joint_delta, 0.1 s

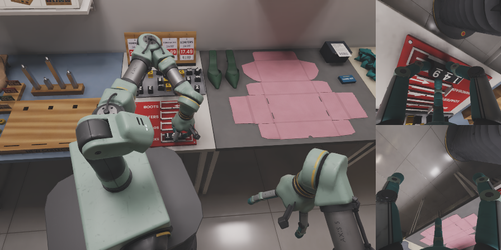R joints 105 41 -76 114 -120 136 116, 412 -185 255, 0 0 -100, 0 100 0, 142, tips 0 -82 147, 71 41 147, -71 41 147. L joints 92 59 -104 141 -122 104 -89, 284 259 38, -17 5 -98, -74 -67 9, 36, tips 0 26 147, 22 -13 147, -22 -13 147. Torso joints 312. Base. Camera 76 -242 915, 25 50 -83, 92 -39 4

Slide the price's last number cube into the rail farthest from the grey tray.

R500500499499500500499500 L499509496512501505500499t500500500i500500500m500500500 B500500500
